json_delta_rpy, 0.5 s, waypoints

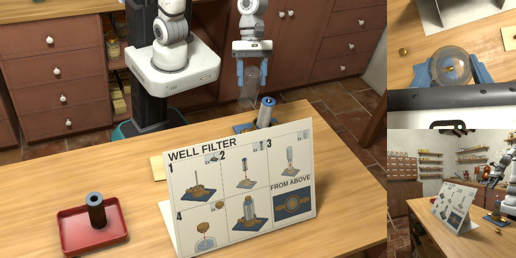R 577 -8 249, 50 -22 -84, -39 -92 1, 58. Camera 1261 -674 956, -59 40 -70, 51 86 6

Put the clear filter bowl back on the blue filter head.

{"arm": {"position": {"x": 19.3, "y": 75.0, "z": 24.5}, "rotation": {"roll": 0.0, "pitch": -0.2, "yaw": 8.5}, "grip": 0.44}}
